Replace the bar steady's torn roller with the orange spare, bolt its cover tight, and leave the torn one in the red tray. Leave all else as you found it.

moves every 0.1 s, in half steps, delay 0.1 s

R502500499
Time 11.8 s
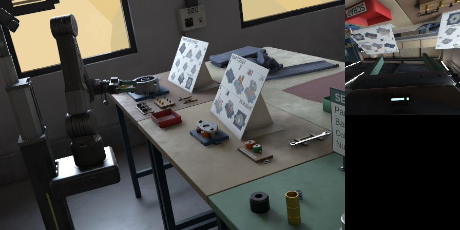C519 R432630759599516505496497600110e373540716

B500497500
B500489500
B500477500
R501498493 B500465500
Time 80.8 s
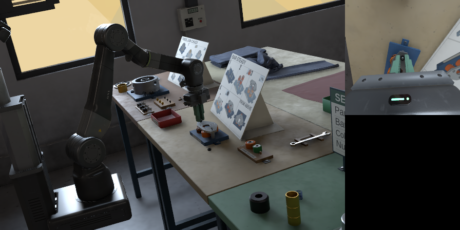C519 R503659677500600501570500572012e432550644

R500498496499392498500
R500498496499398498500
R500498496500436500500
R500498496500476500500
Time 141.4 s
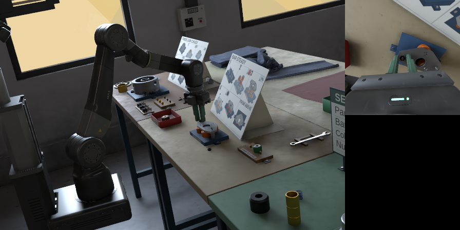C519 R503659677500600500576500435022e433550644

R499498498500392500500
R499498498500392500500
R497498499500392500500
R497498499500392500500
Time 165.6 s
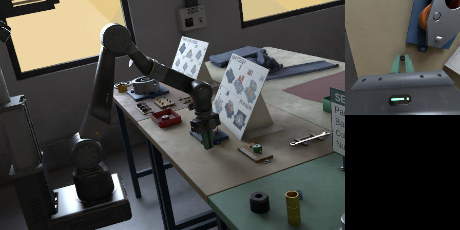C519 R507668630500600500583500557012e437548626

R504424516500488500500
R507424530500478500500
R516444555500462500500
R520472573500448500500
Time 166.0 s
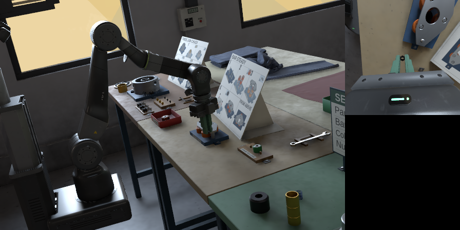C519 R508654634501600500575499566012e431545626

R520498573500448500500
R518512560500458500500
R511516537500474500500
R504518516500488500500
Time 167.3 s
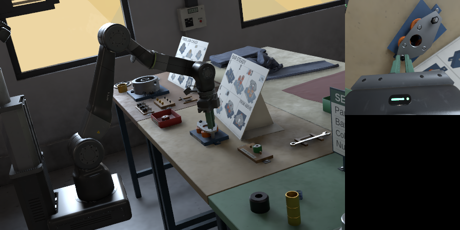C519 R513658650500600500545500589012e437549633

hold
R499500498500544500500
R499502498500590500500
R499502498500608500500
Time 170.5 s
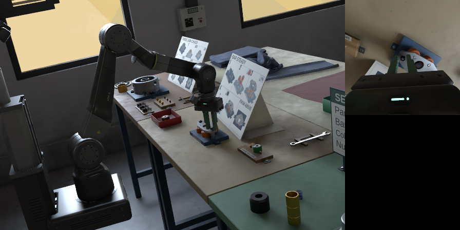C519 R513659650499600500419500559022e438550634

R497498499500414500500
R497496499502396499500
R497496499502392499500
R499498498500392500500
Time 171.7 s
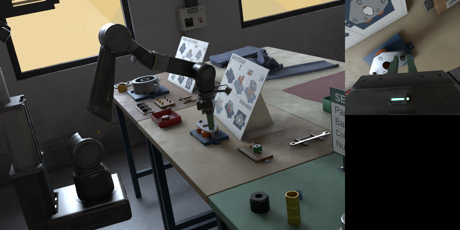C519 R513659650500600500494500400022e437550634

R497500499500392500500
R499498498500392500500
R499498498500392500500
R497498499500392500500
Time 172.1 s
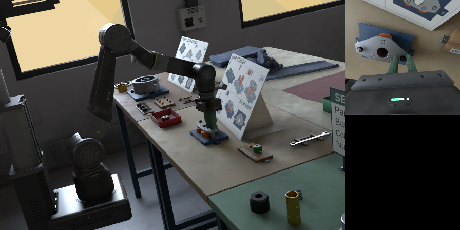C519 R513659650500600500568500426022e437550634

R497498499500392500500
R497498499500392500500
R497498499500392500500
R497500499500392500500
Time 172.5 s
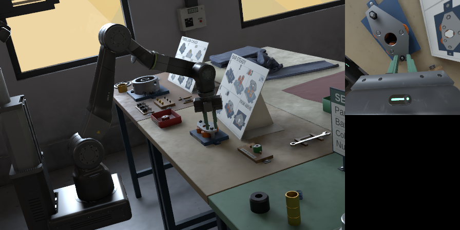C519 R513659650500600500600500498022e437550633

R499498498500392500500
R499498498502392499500
R497498499502392499500
R497498499500392500500
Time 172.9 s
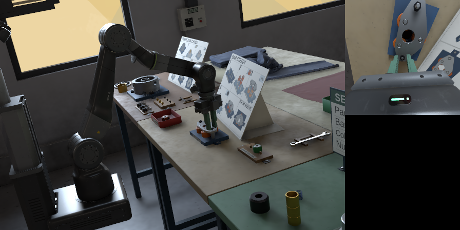C519 R513659650500600500571500571022e437550633

R498498501500398500500
R500500500500436500500
hold
hold
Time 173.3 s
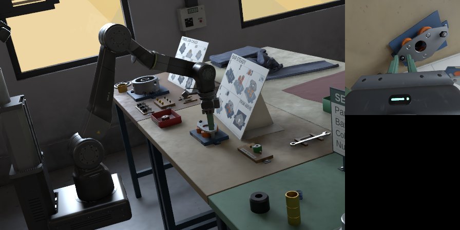C519 R513659650500600500511500599022e437550634

R497498499500500500478
hold
hold
hold
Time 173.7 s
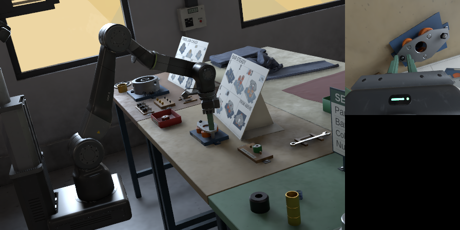C519 R513659650499600500510500600019e437550634

hold
hold
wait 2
R497498499499544498500
R497498499499590498500
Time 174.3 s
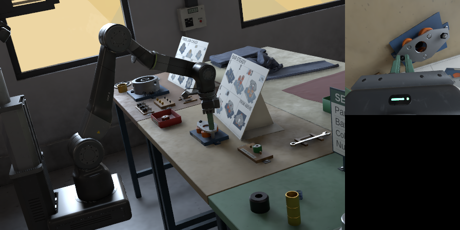C519 R513659650500600500513500599012e437550634

R497498499500606500500
R497498499502608499500
R497498499500608500500
R497498499500608500500
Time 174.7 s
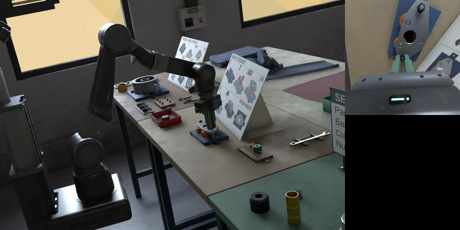C519 R513659650500600500580500560012e437549633

R497498499500608500500
R498498501500608500500
R498498501500608500500
R500498500500608500500
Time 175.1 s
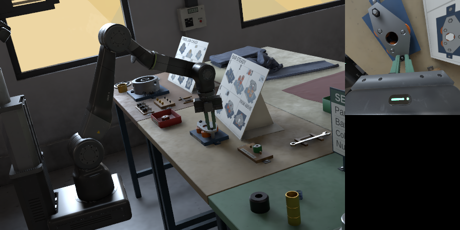C519 R513659650500600500599500484012e437549633

R500498500500608500500
R500498500502608499500
R500498500502608499500
R500498500500608500500
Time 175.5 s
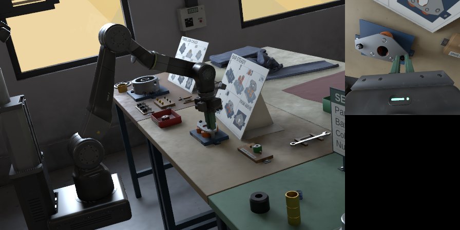C519 R513659650500600500557500418012e437550634

R500498500500608500500
R500498500499608498500
R499498498499608498500
R499498498501608497500
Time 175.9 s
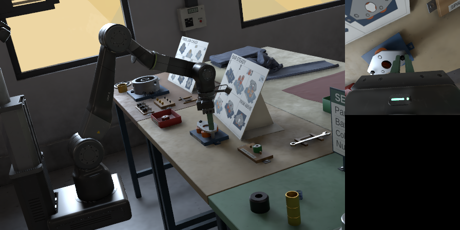C519 R513659650500600500481499402012e437550634

R499498498502610499500
R499498498500610500500
R499498498500608500500
R499498498499608498500
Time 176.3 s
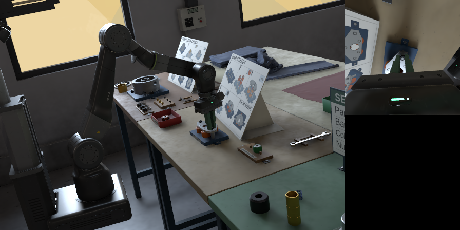C519 R513659650499600500415500447012e437550634

R499498498499608498500
R499498498500608500500
R499498498500608500500
R499498498500600500510
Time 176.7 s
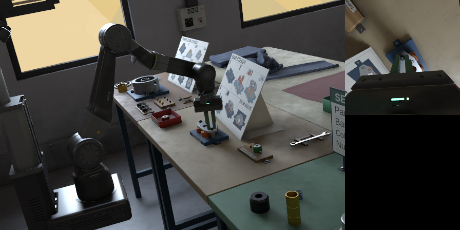C519 R513659650499600500403499524012e437550634

R499498498500564500500
hold
hold
R497500499499492498500
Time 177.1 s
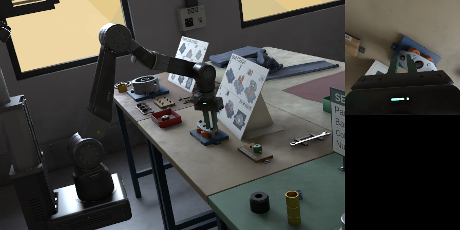C519 R513659650499600500419499559022e437550634

R497500499499456498500
R497498499500414500500
R497498499500394500500
R497498499500392500500
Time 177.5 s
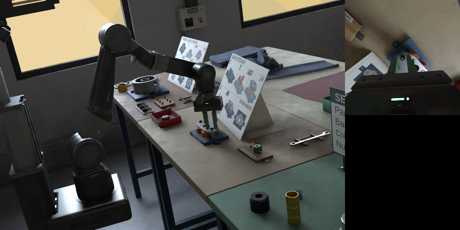C519 R513659650500600500402500520022e437550634

R497498499500392500500
R500498500500392500500
R500500500500392500500
R497500499500392500500
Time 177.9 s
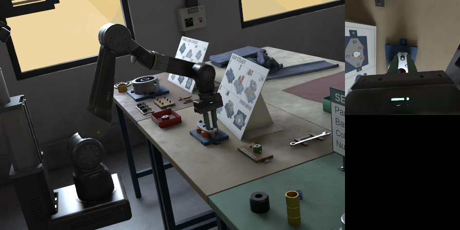C519 R513659650500600500424500435022e437550634

R497498499500392500500
R497498499500392500500
R499498498500392500500
R499498498500392500500
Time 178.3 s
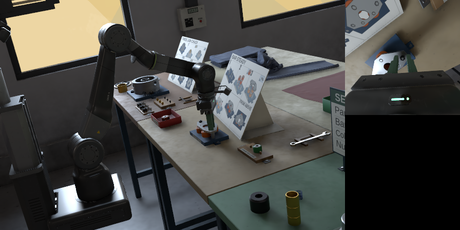C519 R513659650500600500484500401022e437550634

R497498499500392500500
R497498499500392500500
R497498499500392500500
R499498498500392500500
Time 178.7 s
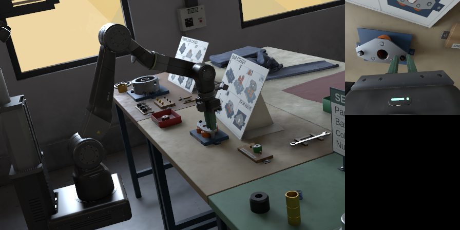C519 R513659650500600500560500420022e437550633

R497500499500392500500
R497500499499392498500
R497498499499392498500
R499498498500392500500
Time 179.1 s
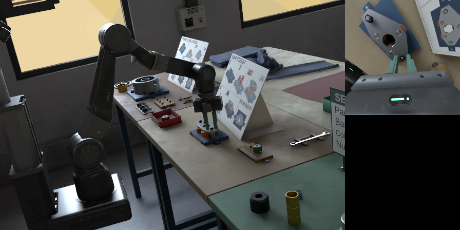C519 R513659650500600500600500498022e437549633

R500498500500392500500
R498500501500392500500
R497498499500392500500
R497498499500392500500
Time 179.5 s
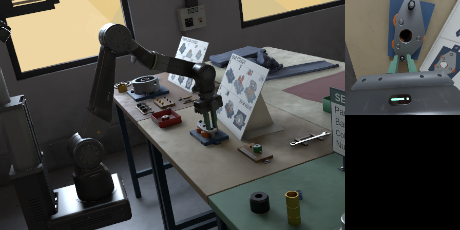C519 R513659650500600500571500571022e437550634

R499498498500392500500
R497498499500398500500
R497498499500436500500
hold
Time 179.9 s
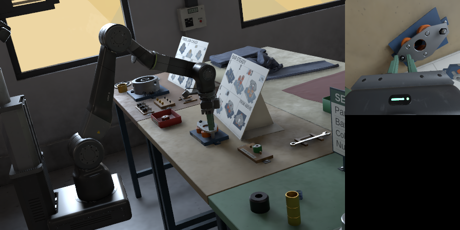C519 R513659650500600500511500599022e437550634

hold
R499500498502500499478
hold
hold
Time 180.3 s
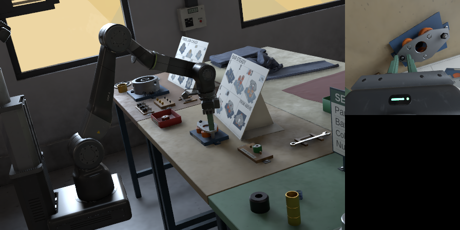C519 R513659650500600501510500600022e437550633

hold
hold
hold
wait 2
R497498499500544500500
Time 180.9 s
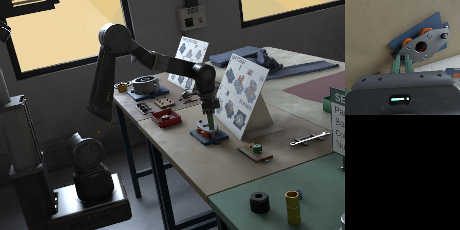C519 R513659650500600500510500600012e437550633

R497498499500590500500
R497498499500608500500
R497498499500608500500
R497498499500608500500
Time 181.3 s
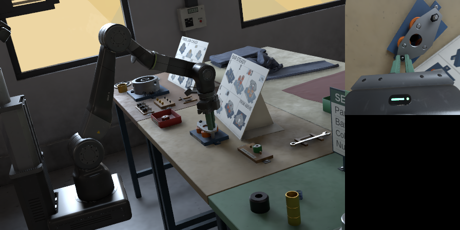C519 R513659650500600500566500575012e437549633

R497498499500608500500
R497498499500608500500
R497498499500608500500
R500498500500608500500
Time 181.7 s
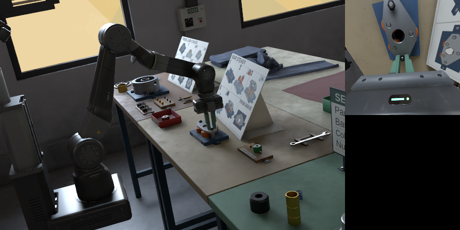C519 R513659650500600500599500514012e437549633

R500498500500608500500
R500498500500608500500
R500498500500608500500
R500498500502608499500
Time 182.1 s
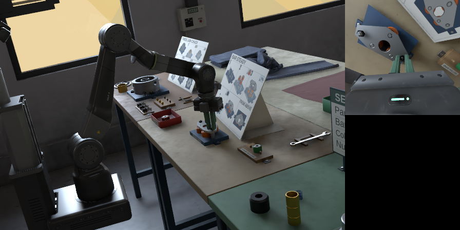C519 R513659650500600500579500438012e437550634

R500498500502608499500
R499498498500608500500
R499498498500608500500
R499498498499608498500
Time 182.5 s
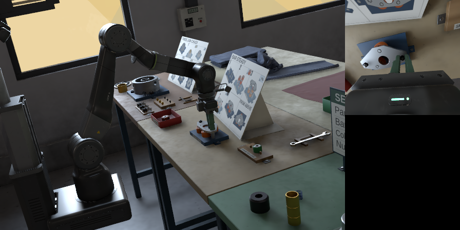C519 R513659650499600500510500401012e437550634

R499498498499608498500
R499498498500608500500
R499498498500608500500
R499498498499608498500
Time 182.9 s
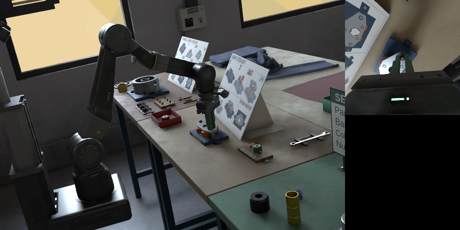C519 R513659650499600500428499430012e438550634

R499498498499608498500
R499498498499608498500
R499498498500608500500
R499498498500608500500
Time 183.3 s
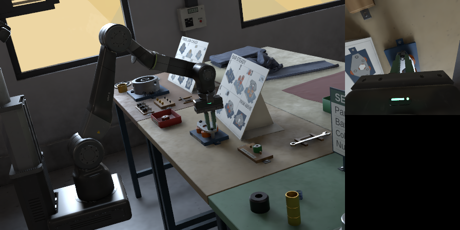C519 R513659650499600500400499493012e438550634

R499498498499602498510
R499498498499564498500
hold
R499498498500504500500
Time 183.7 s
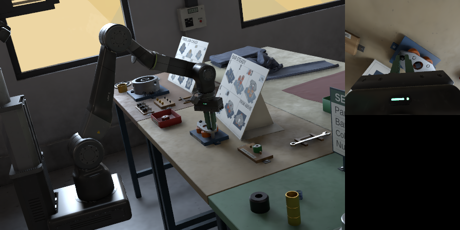C519 R513659650500600500418500557012e438550634

hold
hold
hold
hold
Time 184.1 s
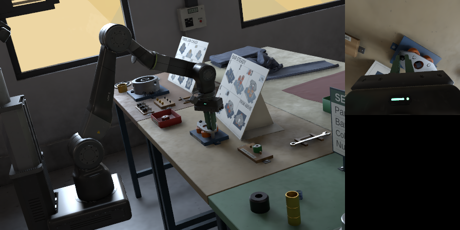C519 R513659650499600500419500559021e438550634

R497500499500492500500
R497500499502454499500
R497498499502414499500
R497498499500396500500
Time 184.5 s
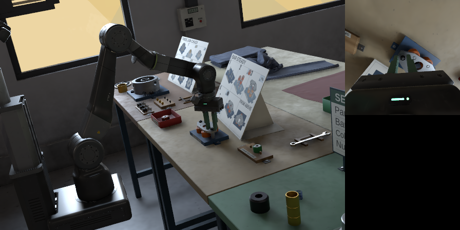C519 R513660650500600500412499547022e438550634

R497498499500392500500
R497498499500392500500
R497498499500392500500
R498500501500392500500
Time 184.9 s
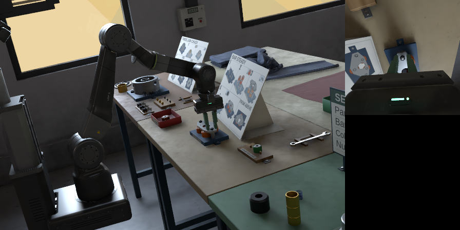C519 R513659650500600500404500470022e437550634

R500500500500392500500
R499498498500392500500
R497498499500392500500
R497498499500392500500
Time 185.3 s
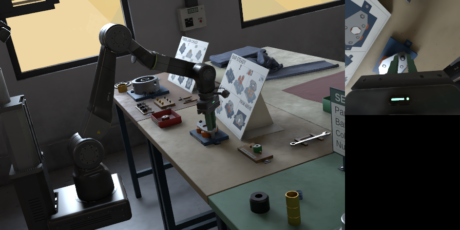C519 R513659650500600500455500411022e438550634

R499498498500392500500
R499498498500392500500
R497498499500392500500
R497498499500392500500
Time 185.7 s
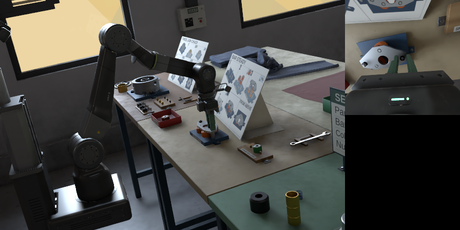C519 R513659650500600500533500406022e437550634

R497498499500392500500
R499500498500392500500
R497500499500392500500
R497498499500392500500
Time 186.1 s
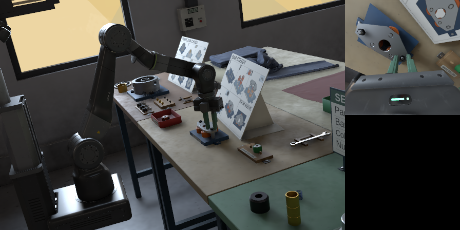C519 R513659650500600500595500468022e437550634

R497498499500392500500
R500498500500392500500
R500498500500392500500
R497498499500392500500
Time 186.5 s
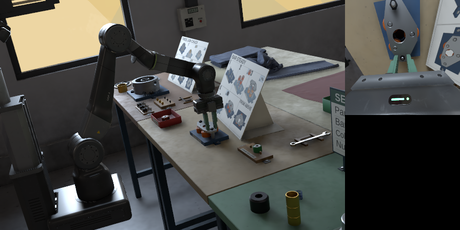C519 R513659650500600500593500537022e437550634

R497498499500392500500
R497500499502392499500
R499500498502398499500
R499498498500436500500
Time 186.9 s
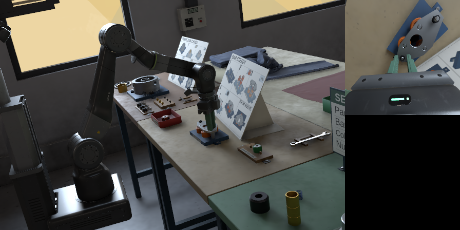C519 R513659650500600500538500593022e437550634

R497498499500476500500
R497498499
R497498499500502500478
hold
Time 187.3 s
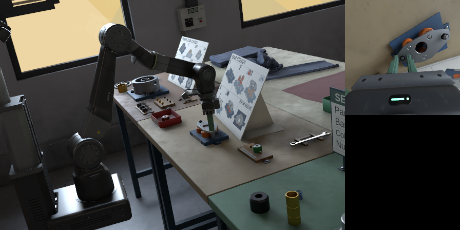C519 R513659650500600500509500600022e437550634

R500500500500500500500
R499498498
hold
hold
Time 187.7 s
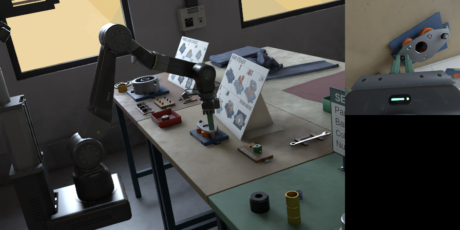C519 R513659650500600500510500600012e438550634

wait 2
R497498499499544498500
R497498499499590498500
R497498499500608500500
R497498499500608500500
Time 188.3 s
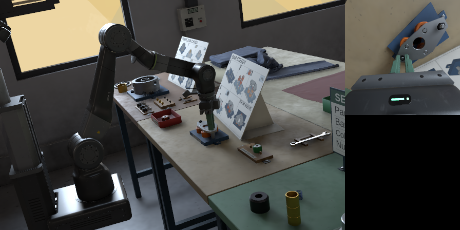C519 R513659650500600500541500591012e437550634

R499498498500608500500
R499498498500608500500
R499498498500608500500
R499498498500608500500
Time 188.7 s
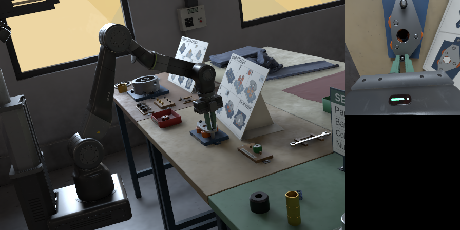C519 R513659650500600500597500524012e437550634

R499498498500608500500
R500498500500608500500
R500498500500608500500
R500498500500608500500
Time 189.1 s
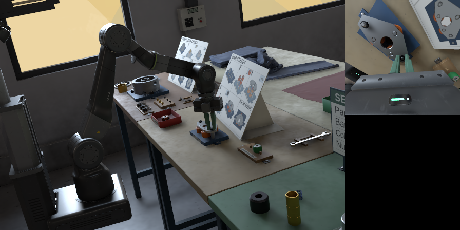C519 R513660650500600500590500456012e437550634

R499498498500608500500
R499498498499608498500
R499498498499608498500
R499498498499608498500
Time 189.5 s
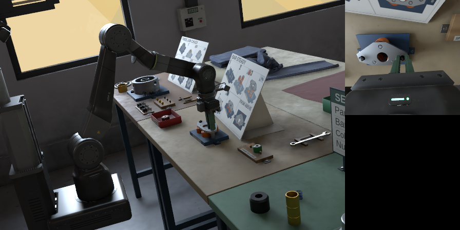C519 R513660650500600500520500402012e437550634

R499498498502608499500
R499498498502608499500
R499498498500608500500
R499498498500608500500
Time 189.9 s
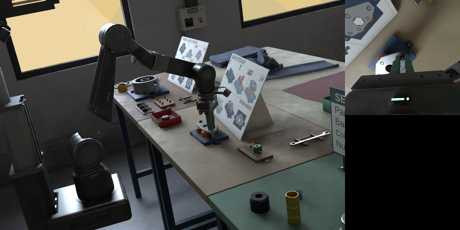C519 R513660650499600500444500417012e438550634

R499498498499608498500
R499498498499608498500
R499498498500608500500
R499498498500608500500
